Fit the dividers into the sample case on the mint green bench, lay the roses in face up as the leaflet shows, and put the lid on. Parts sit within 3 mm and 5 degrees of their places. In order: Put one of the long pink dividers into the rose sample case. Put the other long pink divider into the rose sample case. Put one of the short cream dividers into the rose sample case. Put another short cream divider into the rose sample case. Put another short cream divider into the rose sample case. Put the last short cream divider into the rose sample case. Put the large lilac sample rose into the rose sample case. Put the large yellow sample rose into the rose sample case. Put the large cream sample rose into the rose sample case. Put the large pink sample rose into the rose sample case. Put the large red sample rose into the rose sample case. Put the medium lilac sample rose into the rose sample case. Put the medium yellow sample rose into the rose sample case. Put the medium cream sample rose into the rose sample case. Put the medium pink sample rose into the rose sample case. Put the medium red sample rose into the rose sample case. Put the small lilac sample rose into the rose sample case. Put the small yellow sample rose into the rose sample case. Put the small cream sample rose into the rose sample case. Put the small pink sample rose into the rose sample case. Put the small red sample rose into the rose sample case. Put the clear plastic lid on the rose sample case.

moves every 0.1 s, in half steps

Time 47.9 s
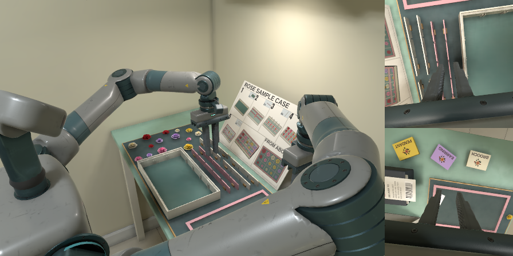C529 R565642396500600500411500454034e540566315 L509654474503600493412499452022e428596510

L486504526511504504500e499484496
L485502522509504505500e497486496
L487502520508502503500e498492498
L490500516507502503500e500494498
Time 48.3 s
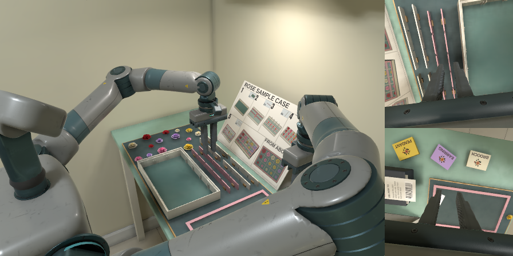C529 R565642396500600500411500454034e540566315 L507655478501600498411500454022e427593509

L492500511
L493498507504500501500
hold
hold
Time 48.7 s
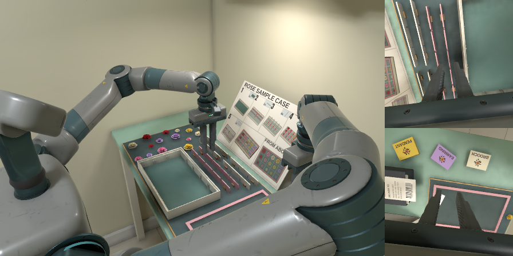C529 R565642396500600500411500454034e540566315 L506655479500600500411500454022e427592509

hold
L498514500
L498532502
L498556502
